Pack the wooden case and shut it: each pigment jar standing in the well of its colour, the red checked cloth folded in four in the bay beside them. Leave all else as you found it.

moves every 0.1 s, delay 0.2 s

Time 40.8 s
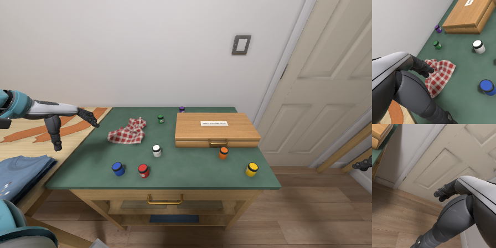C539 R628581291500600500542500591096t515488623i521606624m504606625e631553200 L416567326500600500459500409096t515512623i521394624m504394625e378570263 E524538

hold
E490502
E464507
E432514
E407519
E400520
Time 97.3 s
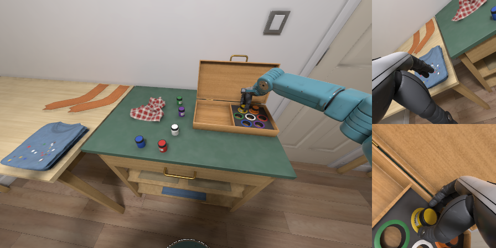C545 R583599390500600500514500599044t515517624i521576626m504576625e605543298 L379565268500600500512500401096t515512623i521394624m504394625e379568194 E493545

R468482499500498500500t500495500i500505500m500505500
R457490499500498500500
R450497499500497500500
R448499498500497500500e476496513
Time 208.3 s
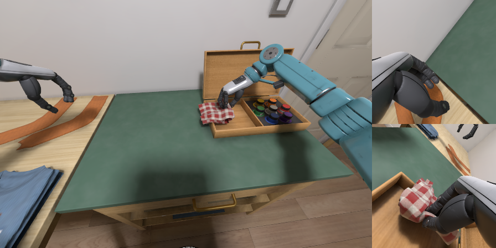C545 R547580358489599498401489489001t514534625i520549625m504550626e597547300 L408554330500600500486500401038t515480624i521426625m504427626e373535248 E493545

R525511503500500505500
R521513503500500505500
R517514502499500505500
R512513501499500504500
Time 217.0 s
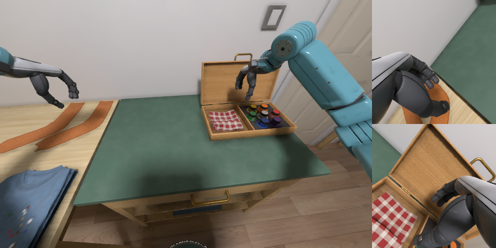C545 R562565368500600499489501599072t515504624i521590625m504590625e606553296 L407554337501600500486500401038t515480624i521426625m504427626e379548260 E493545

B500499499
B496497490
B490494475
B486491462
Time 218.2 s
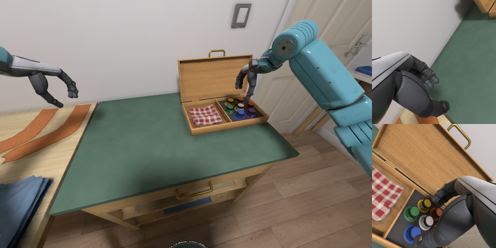C545 R562565367500600499489501599072t515504624i521590625m504590625e607552295 L407554337500600500486500401038t515480624i521426625m504427626e379547260 E493545

hold
hold
R497494507504499501500t500503500i500499500m500498500
R493488516509499501500t500509500i500493500m500493500
R489482524513498502500t500513500i500488500m500488500
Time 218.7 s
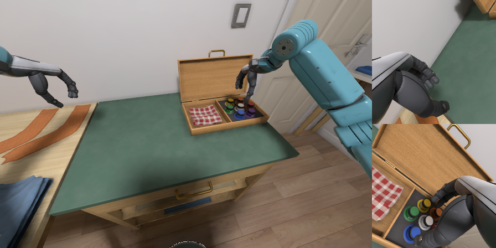C545 R562565367500600499489501599072t515504624i521590625m504590625e606552295 L407554337500600500486500401038t515480624i521426625m504427626e379547260 E493545

R487479529515498503500t500512500i500489500m500488500
R486477532517498503500t500511500i500488500m500488500
R485477533518497503500t500509500i500488500m500488500
R485476533518497503500t500509500i500488500m500488500
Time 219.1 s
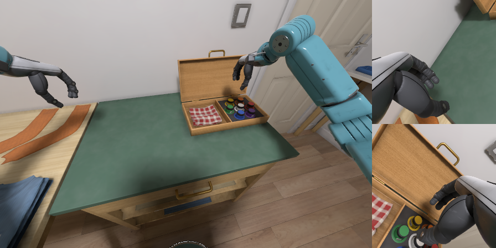C545 R558558377497599516487484598049t515515624i521579626m504579625e603552298 L407554337500600500486500401038t515480624i521426625m504427626e379547260 E493545

R486476533518497503500t500509500i500494500m500495500
R486477533519497503500t500503500i500496500m500496500
R486478533519498503500t500503500
R486479533517498503500t500502499i500496499m500497499
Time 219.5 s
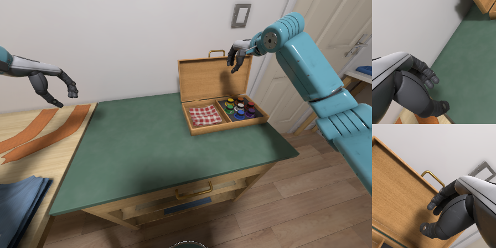C545 R552547392492591540484459590025t515526624i521566626m504566626e597551301 L407554337500600500486500401038t515480624i521426625m504427626e379547260 E493545

R487482533516498503500t500501500i500499500m500499500
R489489532514499503500t500501500
R491495530511499502500m500501500
R493499525508500501500
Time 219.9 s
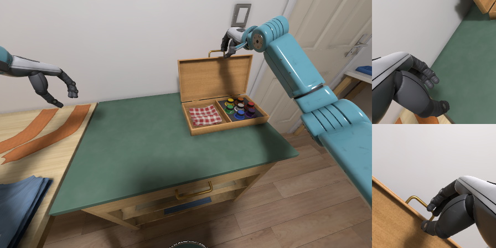C545 R545538407486578561483438576019t515529624i521563625m504564625e589551305 L407554337500600500486500401038t515480624i521426625m504427626e379547260 E493545

R495502518505500501500
R498502510
hold
R500500500501500500500
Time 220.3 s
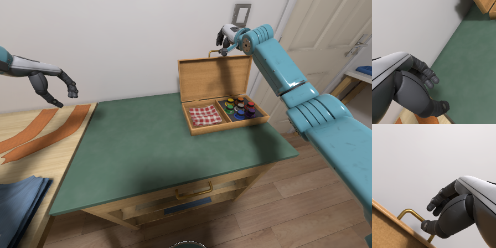C545 R542537418484570569484429568020t515529624i521564626m504564625e581549308 L407554337500600500486500401038t515480624i521426625m504427626e379547260 E493545

hold
hold
R500503503
R499506507
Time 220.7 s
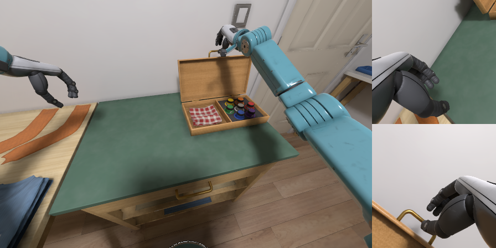C545 R542537419484569570484428567020t515529624i521564626m504565625e580549308 L407554337500600500486500401038t515480624i521426625m504427626e379547260 E493545

R498509510
R497510510
R498509509
R498507507t500503500i500496500m500498500
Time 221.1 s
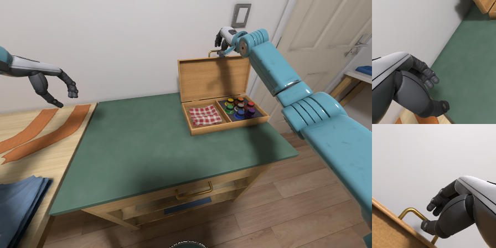C545 R542539422484569570484428568020t515529624i521564626m504565625e578548309 L407554337500600500486500401038t515480624i521426625m504427626e379547260 E493545

R499505505t500505500i500494500m500495500
Ri500494500
R500501502t500504500i500494500m500495500
R500502502t500504500i500494500m500495500
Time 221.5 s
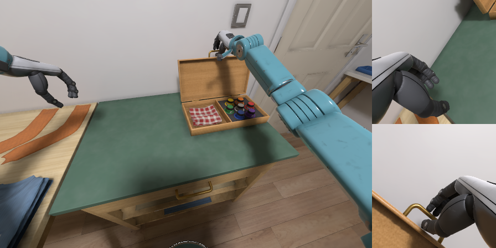C545 R541542425484569570484428568015t515531624i521561626m504563625e574547309 L407554337500600500486500401038t515480624i521426625m504427626e379547260 E493545

Rt500504500i500493499m500495500
R500501501t500504500m500495500
Rt500504500m500495500
Rt500504500i500499500m500496500
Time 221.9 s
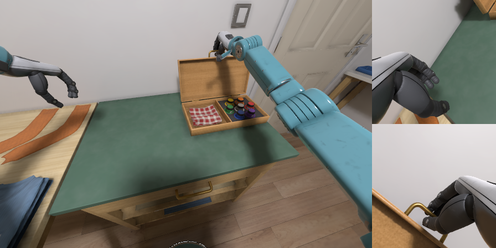C545 R541543426484569570484428568003t516536624i521553626m504556625e574547309 L407554337500600500486500401038t515480624i521426625m504427626e379547260 E493545

Rt500503499m500499500
Rt501510496i499494497m500498498
Rt501517493i499489495m500497497
Rt502518492i499488494m500496497
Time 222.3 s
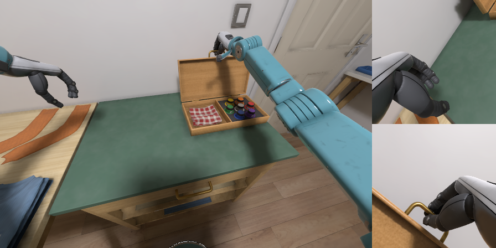C545 R541543426484569570484428568000t516539625i521551625m504552625e573547310 L407554337500600500486500401038t515480624i521426625m504427626e379547260 E493545

Rt502517493i499489495
hold
R499497500
R499496499
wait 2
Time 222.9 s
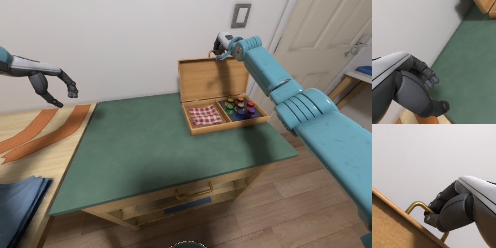C545 R541543426484570570484428568000t515541623i521549624m504549623e573547309 L407554337500600500486500401038t515480624i521426625m504427626e379547260 E493545

hold
R501495492499500500500
R504493483498500500500
R506492472496500499500e529510492
R508493465494500498500e534509490
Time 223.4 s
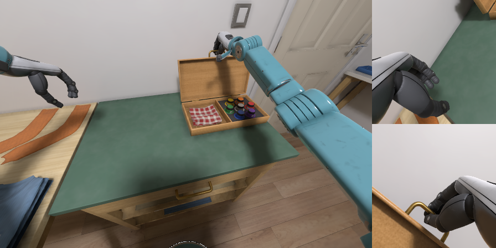C545 R541543425484570570484428568000t515541623i521549624m504549623e575548309 L407554337500600500486500401038t515480624i521426625m504427626e379547259 E493545

R510493457492500498500
R511497453491500498500
R511501450491500498500
R512506448492499499500
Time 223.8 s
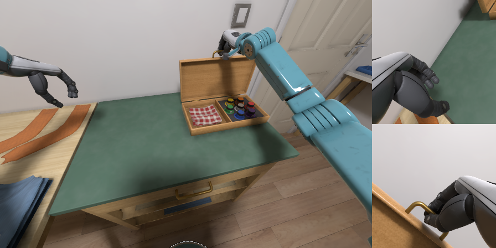C545 R544540410486575565483434573000t515541623i521549624m504548623e588552305 L407554337500600500486500401038t515480624i521426625m504427626e379547259 E493545

R512511449
R512516450
R512521452e535512469
R511525454e534510466
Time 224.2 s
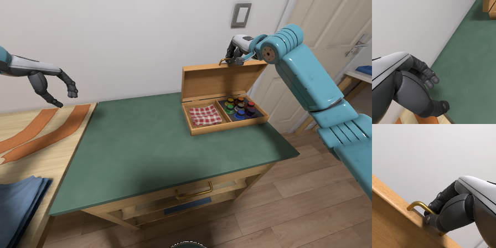C545 R549543389486581558482441578000t515541623i521549624m504548623e602557297 L407554337500600500486500401038t515480624i521426625m504427626e379547259 E493545

R510530457500500500500e531510464
R509534460501500500500e529510462
R509537463502500500500e526509461
R508540467502500500500e522508461
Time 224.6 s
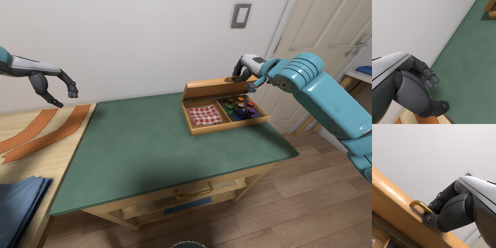C545 R553555370486580558482440578000t515542623i521549624m504549623e616563282 L407554337500600500486500401038t515480624i521426625m504427626e379547259 E493545

R507542471503500501500e517507464
R506542475503500501500e513508467
R504540481502500500500e507509474
R503535486502500500500
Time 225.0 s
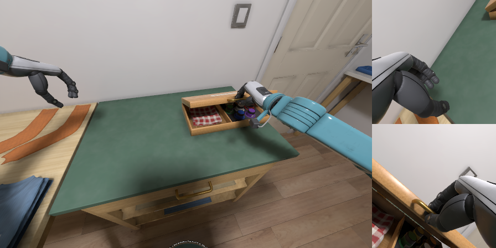C545 R557572357486577562483437575000t515542623i521550624m504549623e625567266 L407554337500600500486500401038t515480624i521426625m504427626e379547259 E493545

R502529490
R501523493501500500500
R501519495
R501516496
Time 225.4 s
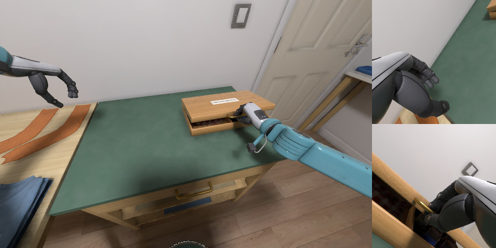C545 R558587351485575564483434573000t515542623i521550625m504549623e627572256 L407554337500600500486500401038t515480624i521426625m504427626e379547259 E493545

R501513497500500501500
R500510497
R500506498500500500500
hold
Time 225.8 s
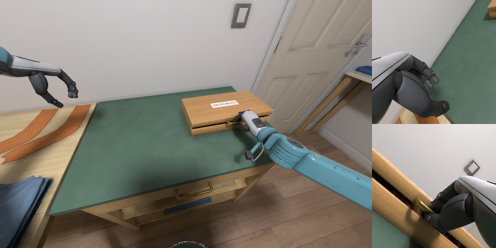C545 R558594349485574565483433573000t515543623i521550625m504549623e626576253 L407554337500600500486500401038t515480624i521426625m504427626e379547259 E493545

hold
R501501498t502511496i499491497
R501501496t501504499i500497499m500499500
Rt500499500i500500499m500501500
Rt500499500i500500499
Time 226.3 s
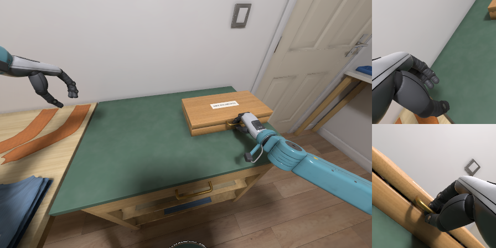C545 R558595349485574565483433572000t515543623i522551625m504549623e626577252 L407554337500600500486500401038t515480624i521426625m504427626e379547259 E493545

R500499499t500498499i499501499m500502499
Rt500497500
Rt500494501i500506500m500506500
Rt500491501i500511500m500511501
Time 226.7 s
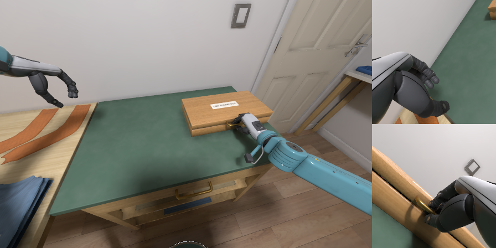C545 R558595348485574565483433572000t515541623i522554625m504552624e626576251 L407554337500600500486500401038t515480624i521426625m504427626e379548260 E493545

Rt500492501m500512501
Ri500505500m500507501
Rm500502501
R500500500
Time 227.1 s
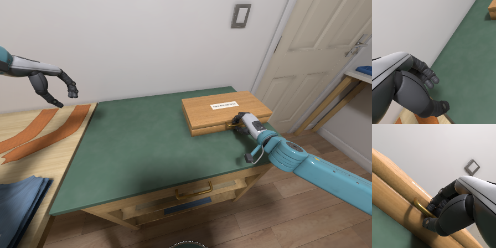C545 R558595348485574565483433572015t515533624i521563625m504562624e626576252 L407554337500600500486500401038t515480624i521426625m504427626e379548260 E493545

R501497497
R501492494
R502485492499500499500
R503478491497500499500t500496500i500503500m500503500
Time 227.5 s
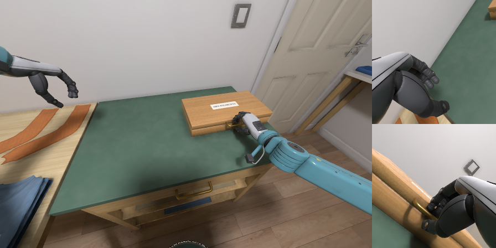C545 R559594347485574565483433572019t515530624i522564625m504564625e626576251 L407554337500600500486500401038t515480624i521426625m504427626e379548260 E493545

R502470494493500499500t500491500i500508500m500508500
R501464497489501498500t500486500i500513500m500513500
R500461499487501497500t500488500i500512500m500512500
R500461500486500496500
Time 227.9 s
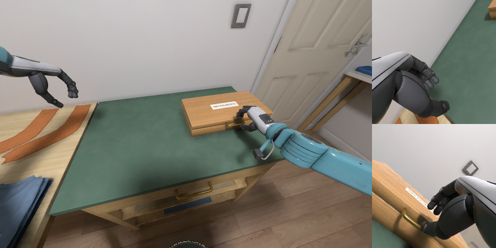C545 R560584344486579560483439577030t515525624i522569625m504569625e630567253 L407554337500600500486500401038t515480624i521426625m504427626e379548260 E493545

R499465501488499497500
R499474500490499498500
R499486500
R499495500498500500500
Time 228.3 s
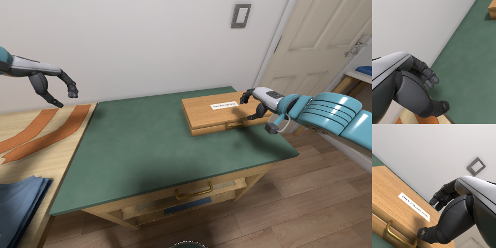C545 R560569344490589544480455587049t515515624i522579625m504579625e630559263 L407554337500600500486500401038t515480624i521426625m504427626e379548260 E493545

hold
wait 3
R500501500
R501502501
hold
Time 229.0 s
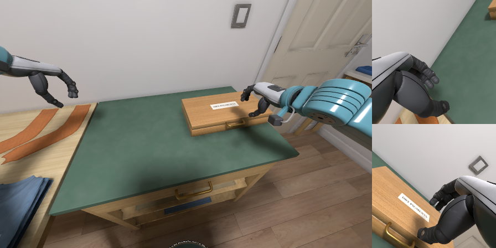C545 R559566343490591541480458588049t515515624i522579625m504579625e629558267 L407554337500600500486500401038t515480624i521426625m504427626e379548260 E493545

hold
hold
hold
hold
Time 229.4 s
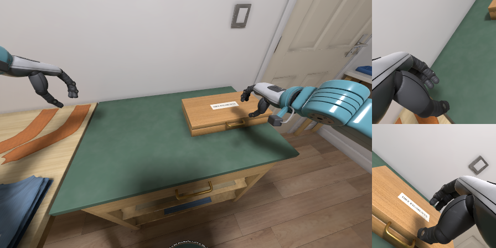C545 R560567344490591541480458588049t515515624i522579625m504579625e629558266 L407554337500600500486500401038t515480624i521426625m504427626e379548260 E493545

hold
hold
hold
hold
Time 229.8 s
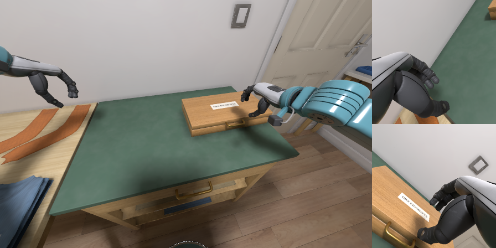C545 R560567344490591541480458588049t515515624i522579625m504579625e629558266 L407554337500600500486500401038t515480624i521426625m504427626e379548260 E493545

hold
hold
hold
hold
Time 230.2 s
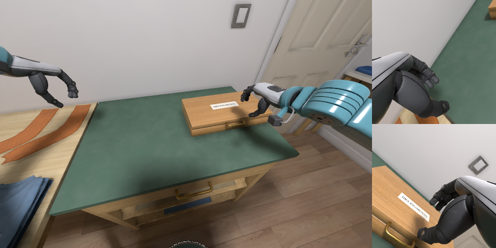C545 R560567344490591541480458588049t515515624i522579625m504579625e629558266 L407554337500600500486500401038t515480624i521426625m504427626e379548260 E493545

done
